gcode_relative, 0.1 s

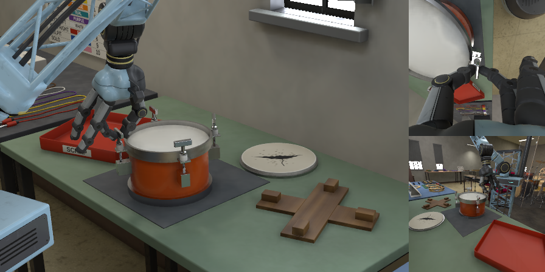R 603 72 976, 10 18 -98, -88 48 0, 4, tips 0 -14 176, 30 104 173, 0 14 178, -30 96 176. Camera -557 -877 1555, 79 49 -37, 52 -86 -3

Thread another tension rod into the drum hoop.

G91 G1 X0.6 Y0.9 Z-0.3 A0.0 B0.0 C0.0 S0.0
M100 (index) 0.0 1.0 -1.0
M100 (ring) 0.0 1.5 -0.5
